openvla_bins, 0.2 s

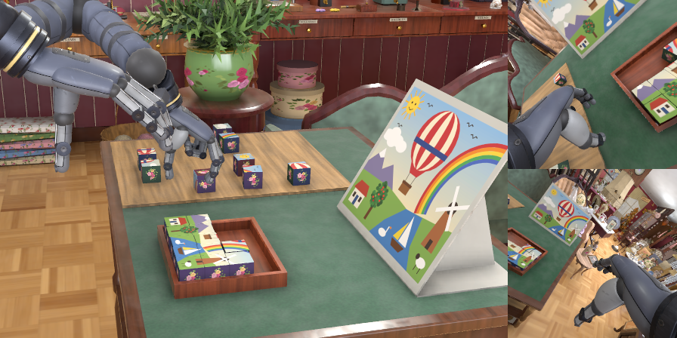R -163 -23 816, 19 90 39, 95 -26 15, 96, tips 15 -12 123, 21 106 124, 4 106 125, -13 107 122, -28 104 102. L -124 10 1374, -16 93 32, -96 -7 -26, 61, tips 15 -9 124, 24 -85 125, 6 -85 125, -10 -40 66, -21 -39 59. Camera 578, 2 -94 -35

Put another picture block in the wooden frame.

128 128 128 128 128 128 255 128 128 128 128 128 128 128 128 128 128 128 128 128 128 128 109 114 165 129 130 121 162 128 128 128 128 128 128 128 128 128 128 128 128 128 128 128
